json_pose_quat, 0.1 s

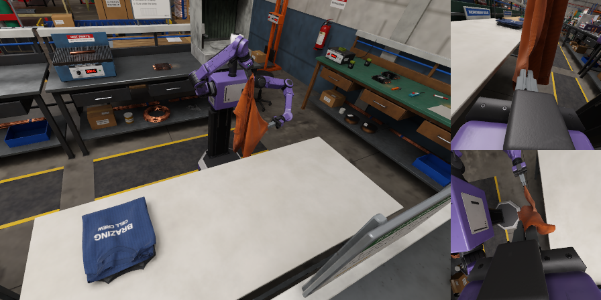R 410 -77 1371, 0 43 -90, 100 0 0, 7. L 409 171 935, 15 -98 -13, -99 -15 -1, 3. Base. Camera 1482 -787 1909, -65 36 -67, 43 90 7
{"right": {"position": [0.410, -0.077, 1.371], "rotation": [0.155, -0.689, -0.691, -0.154], "gripper": 0.007}, "left": {"position": [0.409, 0.171, 0.935], "rotation": [0.426, 0.569, -0.492, 0.503], "gripper": 0.003}, "base": [0.000, 0.000, 0.000]}

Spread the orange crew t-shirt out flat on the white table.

{"right": {"position": [0.410, -0.103, 1.361], "rotation": [0.161, -0.687, -0.690, -0.159], "gripper": 0.008}, "left": {"position": [0.410, 0.198, 0.964], "rotation": [0.392, 0.598, -0.533, 0.452], "gripper": 0.001}, "base": [0.000, 0.000, -0.001]}
